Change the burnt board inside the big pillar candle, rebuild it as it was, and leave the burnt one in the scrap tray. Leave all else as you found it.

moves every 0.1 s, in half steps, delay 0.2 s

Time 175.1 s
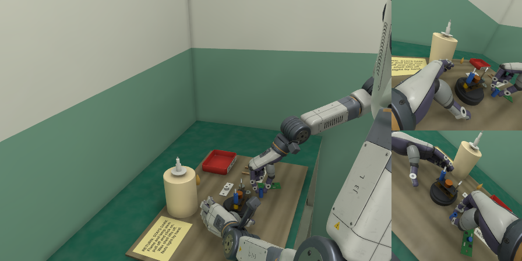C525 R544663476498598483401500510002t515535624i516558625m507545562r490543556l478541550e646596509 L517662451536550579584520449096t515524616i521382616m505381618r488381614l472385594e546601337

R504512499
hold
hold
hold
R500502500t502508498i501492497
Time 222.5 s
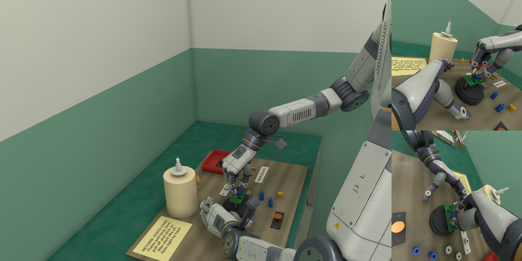C525 R524656463498600498413498451002t515534624i516557625m507545563r490543556l478541551e619598509 L517662451536550579584520449096t515524616i521382616m505381618r488381614l472385594e546601337

hold
hold
hold
Rt501505498i501495498
R500502500t499500500i500499500
Rt500498500i500502500
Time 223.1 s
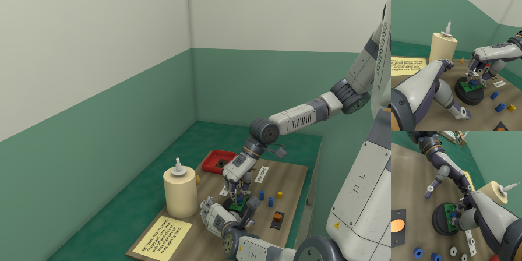C525 R524660463498600498413498451002t516534624i516557625m507545563r490543556l478541551e619598509 L517662451536550579584520449096t515524616i521382616m505381618r488381614l472385594e546601337

Rt500496500i499504500
Rt500493500i499509500m500500502r500499502l500499501
Rt500493500i499509500m500498506r500500504l501498505
Rt500497500i500506500m500499504r500499504l500499504
Ri500502500m499499507r501497504l500499503
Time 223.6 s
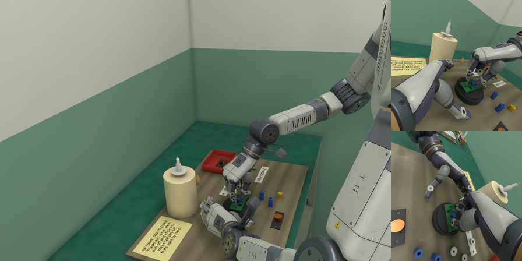C525 R524660463498600498413498451011t515528624i515563625m507545564r490542557l478541551e619598509 L517662451536550579584520449096t515524616i521382616m505381618r488381614l472385594e546601337

Rr500498504l501499504
R500492500t500499500i500501500m500500505r500499505l501499504
R500478500l501500504
R500460500m500500502r500500502l500500502
R500442500r500500501
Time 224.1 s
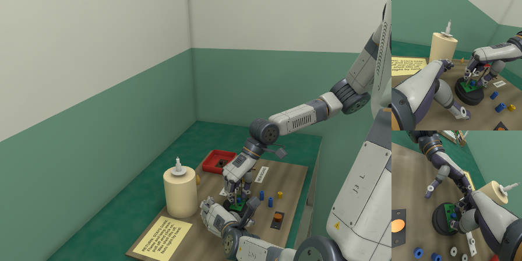C525 R524659463498600498413498451014t515526624i515568626m506543572r490540564l479539558e620598509 L517662451536550579584520449096t515524616i521382616m505381618r488381614l472385594e546601337

R500430500
R500426500
R521442510497508499500
R562470526493522497500
R600500542491532497500
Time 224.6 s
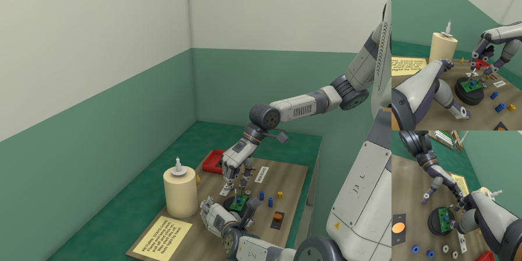C525 R524644463498600498413497451015t515526624i515568626m506543574r490540566l478539560e620595513 L517662451536550579584520449096t515524616i521382616m505381618r488381614l472385594e546601337

R613514548488536496500
R610530547488538496500
R602546543488540496500
R585562535488538496500
R564578528488538496500
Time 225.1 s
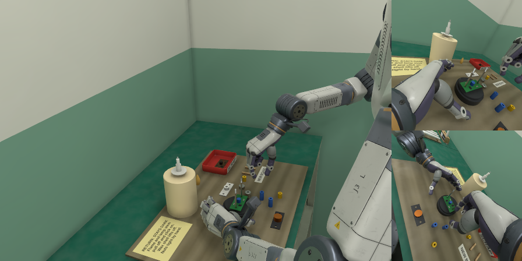C525 R548646473499599490403497478015t515526624i515568626m506543574r490540566l478539560e650589517 L517662451536550579584520449096t515524616i521382616m505381618r488381614l472385594e546601337

R541578519488538496500
R520562508491538497500
R507538503493530497500
R500518500496516498500
hold
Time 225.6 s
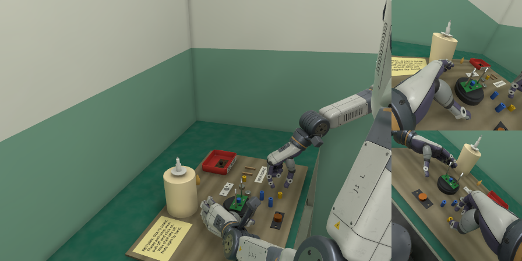C525 R560662478497598481401499510015t515526624i515568626m506543574r490540566l478539560e662593505 L517662451536550579584520449096t515524616i521382616m505381618r488381614l472385594e546601337

hold
hold
hold
hold
hold
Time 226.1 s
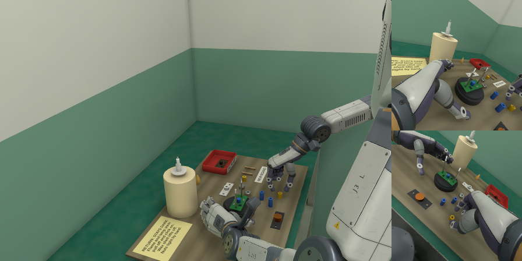C525 R560663478497598480401500514015t515526624i515568626m506543574r490540566l478539560e662593504 L517662451536550579584520449096t515524616i521382616m505381618r488381614l472385594e546601337

R501512502t500504500i500495500
R501522502
R501526502i500495500
R500520500t500503501i500494500
R500512500t500503501i500494500
Rt500504500i501494500
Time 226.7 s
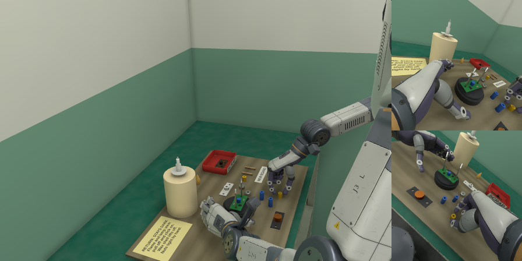C525 R560667478497598480401500514008t515530624i516563626m506543574r490540566l478539560e662594503 L517662451536550579584520449096t515524616i521382616m505381618r488381614l472385594e546601337

Rt500506500i501494500
Rt500506500i501494500
Rt500504499i500496499
Rt501508497i501492496m500500498r500500498l500501498
Rt501512495i502488494m500500497r500500497l501500497
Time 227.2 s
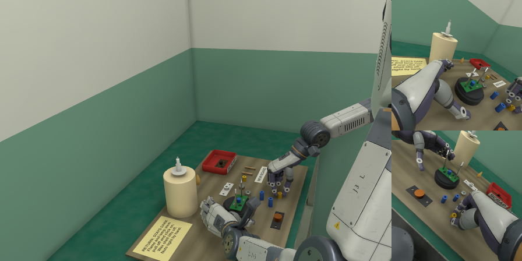C525 R560668478497598480401500514002t515533626i516557627m506543574r490540566l478539560e662594503 L517662451536550579584520449096t515524616i521382616m505381618r488381614l472385594e546601337

Rt500506498i501494498m500500499r500500499l501500499
R500498500t500500501i500501501m500500502r500500502l500500501
R500496500t500497501i500503501m500500502r500500502l500500502
Rt500495501i500504501
Rt500490499i499511499
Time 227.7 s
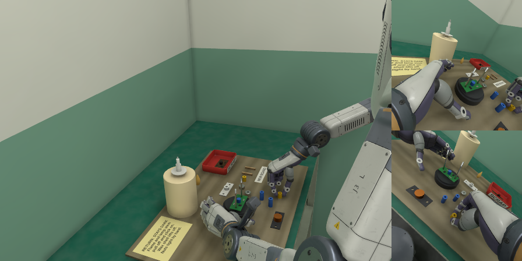C525 R560668478497598480401500514004t515532625i516558626m506543574r490540565l479539559e662594503 L517662451536550579584520449096t515524616i521382616m505381618r488381614l472385594e546601337

Rt500491499i499513499
Rt500495499i499509499
Rt500499500
Rt500501500
Ri500499500
